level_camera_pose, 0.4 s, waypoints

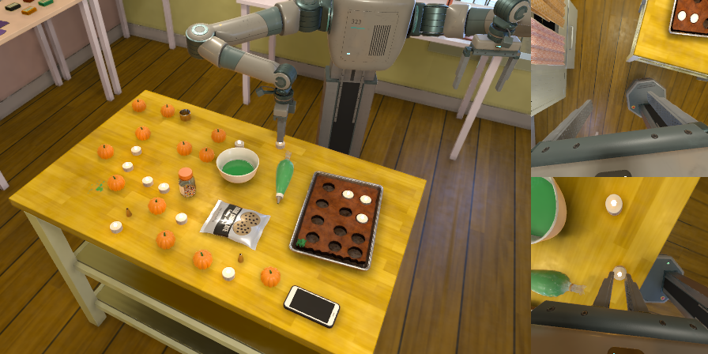R 79 1024 1251, 0 100 0, 19 0 98, 25. L 711 752 1194, 0 100 0, -100 0 7, 128. Base. Camera 1075, 1 71 71, 100 -2 0
R520756563500600500519500598025 L678688549500600500400500507128 B500500500

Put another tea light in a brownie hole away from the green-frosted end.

R519761563
